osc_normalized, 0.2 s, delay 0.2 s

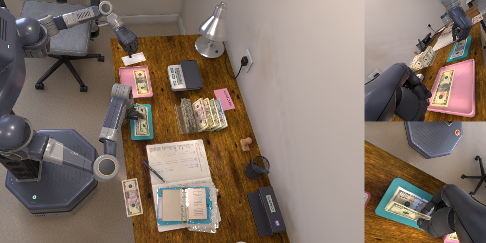R 496 13 56, 73 4 -68, -68 16 -71, 0, tips 15 36 125, 16 58 126, 7 44 74, -10 41 65, -22 40 58. L 461 341 96, 26 -34 -91, -57 71 -43, 0, tips 21 -44 80, 18 -47 124, 6 -43 75, -10 -41 66, -22 -39 60. Base. Camera 447 -671 1317, 17 46 -87, 99 -9 14

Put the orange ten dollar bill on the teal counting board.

[-0.003, 0.001, 0.004, 0.000, 0.000, 0.000, 0.78, -0.007, 0.003, 0.003, 0.000, 0.000, 0.000, 0.000, 0.000, 0.000, 0.000, 0.000, 0.000, 0.005, -0.007, 0.005, 0.000, 0.000, 0.000, 0.000, 0.000, 0.000, 1.00, 0.000, 0.000, 0.000, 0.000, 0.000, 0.000, 0.000, 0.000, 0.000, 0.000, 0.000, 0.000, 0.000, 0.000, 0.000, 0.000, 0.000, 0.000]
